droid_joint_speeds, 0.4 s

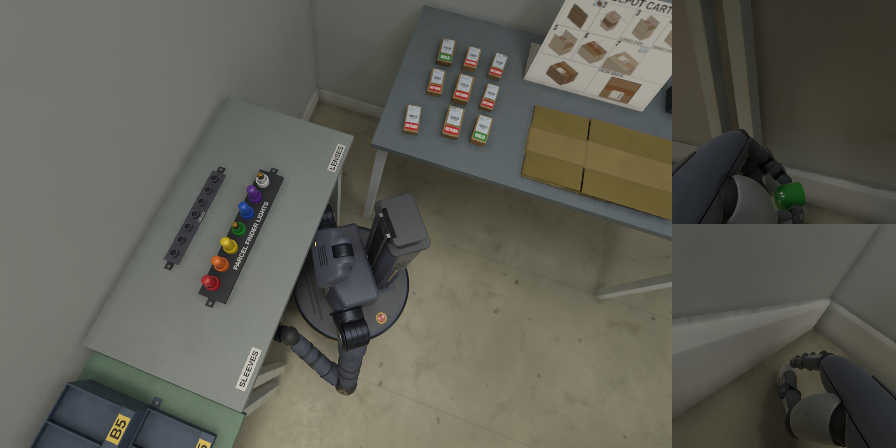R joints 4 39 121 40 -1 -25 -16, -9 -883 19, 9 -28 -95, -29 -93 25, 37, tips 33 78 95, 23 122 117, 4 139 114, -10 37 59, -22 38 54. L joints 11 34 -38 134 7 -55 71, 457 40 268, 29 -62 -73, -95 -6 -32, 12, tips 16 -27 124, 16 -63 126, 7 -45 63, -11 -43 56, -22 -42 51. Torso joints 22. Base. Camera 143 249 1777, -9 -33 -94, -96 27 0

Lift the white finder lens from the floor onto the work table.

[0.05, -0.02, -0.02, 0.09, -0.03, -0.05, 0.01, 0.62, 0.000, 0.000, 0.000, 0.000, -0.005, 0.002, 0.000, 0.000, 0.000, 0.000, 0.000, 0.000, 0.000, 0.000, 0.000, 0.00, 0.00, 0.00, 0.00, 0.00, 0.00, 0.00, 1.00, 0.000, 0.000, 0.000, 0.000, 0.000, 0.000, 0.000, 0.000, 0.000, 0.000, 0.000, 0.000, 0.000, 0.000, 0.000, 0.000, 0.000, 0.000, 0.000]
